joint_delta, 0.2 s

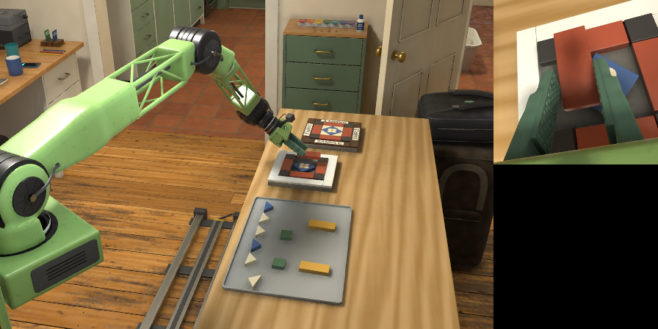R joints -15 80 59 -73 53 -53, 1148 108 896, 41 -68 -61, -85 -52 1, 33. Torso joints 899. Base. Camera -309 -1047 1886, 62 61 -49, 70 -71 -1

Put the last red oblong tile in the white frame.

R490530433525517465495 B500500500
